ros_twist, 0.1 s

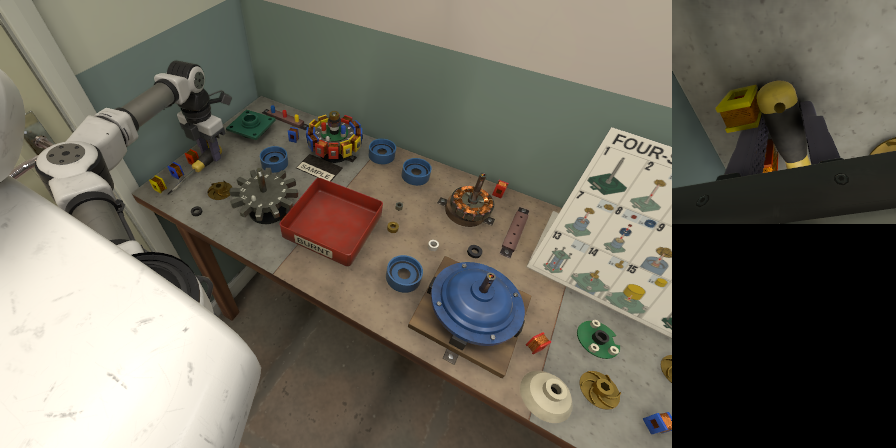R 704 454 819, 0 1 -100, 0 -100 -1, 32. Base. Camera 199 -266 1499, 54 34 -77, 53 -85 -1

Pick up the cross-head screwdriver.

twist: {linear: {x: 0.000, y: 0.000, z: 0.000}, angular: {x: -0.02, y: 0.02, z: 0.01}}
gripper: {position: 0.027}
cmd_vel: {linear: {x: 0.000, y: 0.000}, angular: {z: 0.00}}
